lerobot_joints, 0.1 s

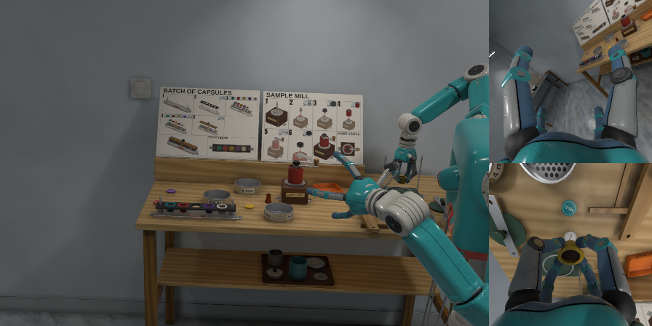R joints 38 118 -65 131 95 -54 55, 253 -488 124, 0 1 -100, 88 -48 0, 27, tips 0 -20 122, 20 0 123, 0 21 122, -20 0 123. L joints 1 54 35 123 -72 56 -115, 415 377 385, 72 -69 -7, -69 -72 2, 126, tips 0 73 123, 73 0 123, 0 -73 123, -73 0 123. Torso joints 460. Base. Camera 305 1602 844, 25 -91 -32, -96 -27 4
{"right_j1.pos": 37.7, "right_j2.pos": 117.9, "right_j3.pos": -65.5, "right_j4.pos": 130.9, "right_j5.pos": 95.0, "right_j6.pos": -53.7, "right_j7.pos": 54.8, "right_grip.pos": 22, "right_thumb_x.pos": 0.0, "right_thumb_y.pos": -19.6, "right_thumb_z.pos": 122.3, "right_index_x.pos": 19.7, "right_index_y.pos": 0.0, "right_index_z.pos": 122.7, "right_middle_x.pos": 0.0, "right_middle_y.pos": 21.2, "right_middle_z.pos": 122.3, "right_ring_x.pos": -20.5, "right_ring_y.pos": 0.0, "right_ring_z.pos": 122.7, "left_j1.pos": 0.8, "left_j2.pos": 53.7, "left_j3.pos": 34.7, "left_j4.pos": 122.7, "left_j5.pos": -72.1, "left_j6.pos": 56.3, "left_j7.pos": -115.1, "left_grip.pos": 100, "left_thumb_x.pos": 0.0, "left_thumb_y.pos": 72.7, "left_thumb_z.pos": 123.1, "left_index_x.pos": 72.8, "left_index_y.pos": 0.0, "left_index_z.pos": 123.1, "left_middle_x.pos": 0.0, "left_middle_y.pos": -72.8, "left_middle_z.pos": 123.1, "left_ring_x.pos": -72.8, "left_ring_y.pos": 0.0, "left_ring_z.pos": 123.1, "t1.pos": 459.9, "forward.pos": 0.0, "left.pos": 0.0, "turn_left.pos": 0.0}

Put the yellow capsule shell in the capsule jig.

{"right_j1.pos": 37.7, "right_j2.pos": 117.8, "right_j3.pos": -65.5, "right_j4.pos": 130.8, "right_j5.pos": 95.1, "right_j6.pos": -53.8, "right_j7.pos": 54.7, "right_grip.pos": 22, "right_thumb_x.pos": 0.0, "right_thumb_y.pos": -19.8, "right_thumb_z.pos": 122.1, "right_index_x.pos": 19.8, "right_index_y.pos": -0.5, "right_index_z.pos": 122.5, "right_middle_x.pos": 0.0, "right_middle_y.pos": 20.2, "right_middle_z.pos": 122.4, "right_ring_x.pos": -20.5, "right_ring_y.pos": -0.5, "right_ring_z.pos": 122.4, "left_j1.pos": 0.9, "left_j2.pos": 53.7, "left_j3.pos": 34.6, "left_j4.pos": 122.6, "left_j5.pos": -72.2, "left_j6.pos": 56.3, "left_j7.pos": -115.2, "left_grip.pos": 100, "left_thumb_x.pos": 0.0, "left_thumb_y.pos": 72.7, "left_thumb_z.pos": 123.1, "left_index_x.pos": 72.8, "left_index_y.pos": 0.0, "left_index_z.pos": 123.1, "left_middle_x.pos": 0.0, "left_middle_y.pos": -72.8, "left_middle_z.pos": 123.1, "left_ring_x.pos": -72.8, "left_ring_y.pos": 0.0, "left_ring_z.pos": 123.1, "t1.pos": 459.9, "forward.pos": 0.0, "left.pos": -0.1, "turn_left.pos": 0.1}
